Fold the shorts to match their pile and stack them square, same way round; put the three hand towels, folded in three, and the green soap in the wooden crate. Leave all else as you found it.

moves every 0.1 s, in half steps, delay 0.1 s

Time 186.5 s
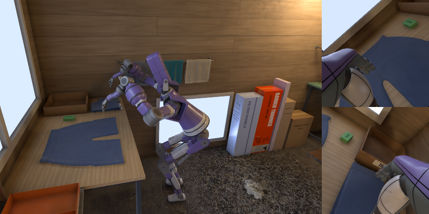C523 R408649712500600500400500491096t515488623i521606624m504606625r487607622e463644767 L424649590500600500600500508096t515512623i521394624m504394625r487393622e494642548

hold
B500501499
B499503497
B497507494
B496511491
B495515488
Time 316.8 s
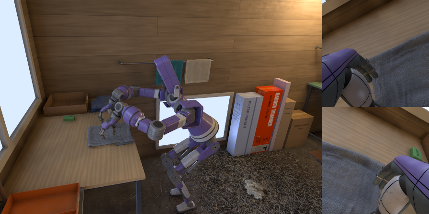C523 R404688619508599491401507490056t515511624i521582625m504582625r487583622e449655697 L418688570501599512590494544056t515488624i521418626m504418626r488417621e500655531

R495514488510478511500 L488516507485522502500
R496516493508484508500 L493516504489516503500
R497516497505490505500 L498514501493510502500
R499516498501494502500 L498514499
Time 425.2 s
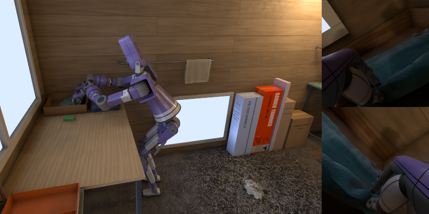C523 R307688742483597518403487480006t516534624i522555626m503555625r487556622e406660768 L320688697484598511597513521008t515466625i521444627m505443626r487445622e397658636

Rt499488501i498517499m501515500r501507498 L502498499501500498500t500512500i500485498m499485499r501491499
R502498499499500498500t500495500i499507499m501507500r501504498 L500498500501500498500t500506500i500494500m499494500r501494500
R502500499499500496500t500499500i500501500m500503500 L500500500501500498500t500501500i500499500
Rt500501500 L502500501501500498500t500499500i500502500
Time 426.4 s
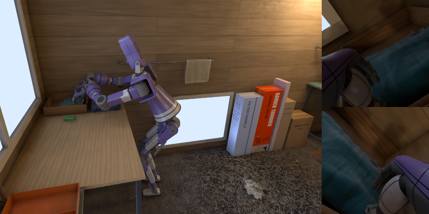C523 R312684743488598519402492480032t515523624i521570625m504570625r488571621e406658770 L325684697490599512598507521032t515477624i521430625m504429625r488429622e396658636

R504464501499500502500 L506464502499500502500
R502462501499500504500 L502464501501500504500
R498462499498500508500 L498464499498500506500
R496464499497500510500 L494464498498500508500
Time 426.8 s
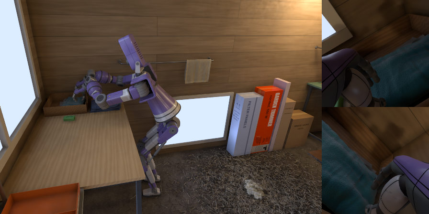C523 R313676743486597518403490479032t515523624i521570625m504570625r488571621e406656771 L326676697488599512597510521032t515477624i521430625m504429625r488429622e395655636

R492464498499500510500 L492464498497500510500
R488466497500500508500 L490466497497500510500e493480494
R486468496498500508500 L486468496497500510500
R485470496498500508500 L485468496500500508500
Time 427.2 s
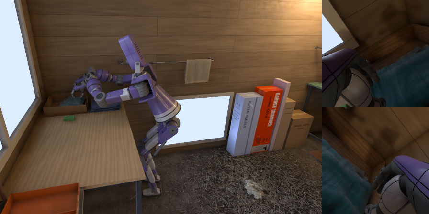C523 R311669742480596517404483480032t515523624i521570625m504570625r488571621e405654772 L324668697481598510596517520032t515477624i521430625m504429625r488429622e394651636

R485472496498500508500 L485472496500500508500
R483474493498500508500 L483474495498500508500
R485480494498500506500 L485480494498500506500
R486484496499500504500 L486484496499500504500
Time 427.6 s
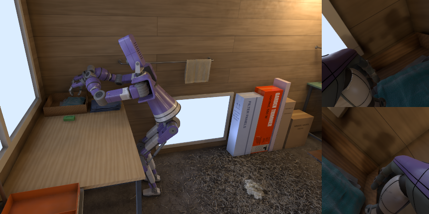C523 R307662741474595516405478480032t515523624i521570625m504570625r488571621e403652770 L320662696475596509595523520032t515477624i521430625m504429625r488429622e393648635

R492490498 L490490497
R496496499499500502500
hold
hold
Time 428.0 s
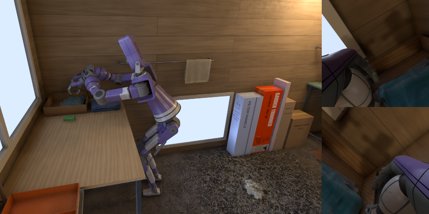C523 R305661741473595515405476480032t515523624i521570625m504570625r488571621e402651769 L318661695474596509595524520032t515477624i521430625m504429625r488429622e393647636

hold
B495502497
B488506492
B479511486
B470516480
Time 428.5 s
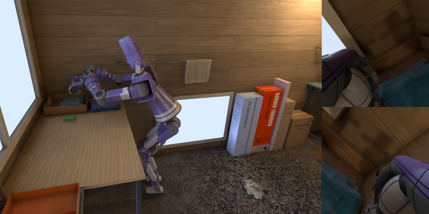C523 R308661742473595515405476481032t515523624i521570625m504570625r488571621e406651769 L320661696475596509595523519032t515477624i521430625m504429625r488429622e395647636

B462520474
B457524470
B452526467
B447529464
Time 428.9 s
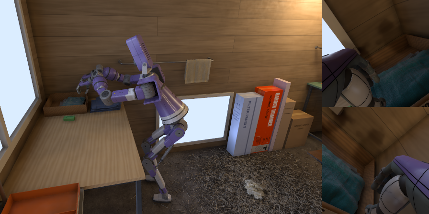C523 R329661747474595517404476488032t515523624i521570625m504570625r488571621e428651766 L338661700475596511596524512032t515477624i521430625m504429625r488429622e407647634

B444531461
B441533459
L503498497 B441532460
B442532460
